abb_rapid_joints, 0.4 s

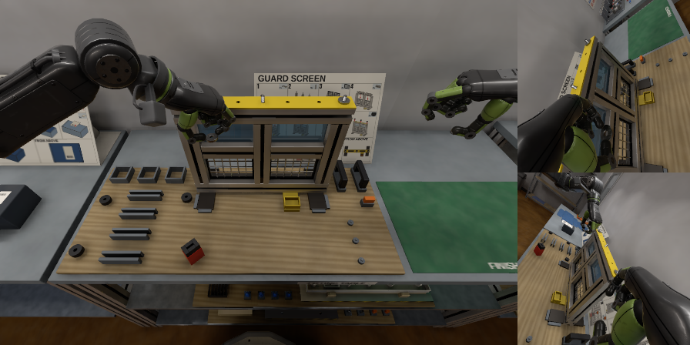R joints 78 75 -62 85 135 -77 -60, 464 -341 344, 12 32 -94, 32 88 35, 25, tips 16 19 106, 17 75 108, 6 44 74, -10 40 66, -22 39 59. L joints 83 45 -66 110 83 -71 1, 479 98 306, 13 3 -99, -49 87 -4, 9, tips 18 -30 106, 18 -65 107, 6 -44 67, -10 -42 60, -21 -40 54. Torso joints 461. Base. Head 0 49. Camera 101 -1 627, 66 0 -75, 0 -100 0
T_ROB_R: MoveAbsJ [78.5,75.4,-61.6,85.4,134.7,-76.6,-59.7], vmax, fine, tool0;
T_ROB_R: g_MoveTo 24.9;
T_ROB_R: Set_thumb [16.3,19.2,106.5];
T_ROB_R: Set_index [16.7,74.6,108.0];
T_ROB_R: Set_middle [6.2,43.6,74.1];
T_ROB_R: Set_ring [-10.0,40.2,65.8];
T_ROB_R: Set_little [-21.6,39.0,59.4];
T_ROB_L: MoveAbsJ [83.5,45.3,-66.3,110.4,83.3,-70.6,1.5], vmax, fine, tool0;
T_ROB_L: g_MoveTo 8.9;
T_ROB_L: Set_thumb [17.6,-30.3,106.5];
T_ROB_L: Set_index [17.9,-64.5,107.3];
T_ROB_L: Set_middle [6.1,-43.8,67.3];
T_ROB_L: Set_ring [-9.6,-41.9,60.1];
T_ROB_L: Set_little [-21.1,-40.4,54.0];
Set_torso [460.6];
Set_base [0.0,0.0,0.0];
Set_head [0.0,48.7];

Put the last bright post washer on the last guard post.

T_ROB_R: MoveAbsJ [78.4,75.5,-61.6,85.5,134.7,-76.5,-59.6], vmax, fine, tool0;
T_ROB_R: g_MoveTo 25.0;
T_ROB_R: Set_thumb [16.2,19.1,106.5];
T_ROB_R: Set_index [16.7,74.6,107.9];
T_ROB_R: Set_middle [6.2,43.7,73.4];
T_ROB_R: Set_ring [-10.0,40.4,65.5];
T_ROB_R: Set_little [-21.4,39.1,59.4];
T_ROB_L: MoveAbsJ [90.8,28.8,-67.3,91.6,81.2,-76.0,10.2], vmax, fine, tool0;
T_ROB_L: g_MoveTo 6.2;
T_ROB_L: Set_thumb [17.7,-32.2,105.9];
T_ROB_L: Set_index [18.5,-62.5,105.8];
T_ROB_L: Set_middle [6.1,-43.8,67.4];
T_ROB_L: Set_ring [-9.7,-41.9,60.3];
T_ROB_L: Set_little [-20.7,-40.4,54.0];
Set_base [0.2,0.1,0.0];
